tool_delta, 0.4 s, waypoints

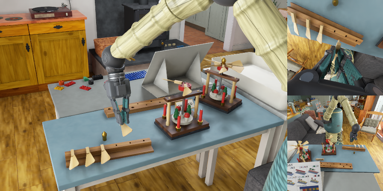R -73 545 887, 14 94 -32, 92 0 39, 10. Base. Camera 705, 1 45 89, 100 -1 0

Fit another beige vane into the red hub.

R503599440481498452490 B500500500
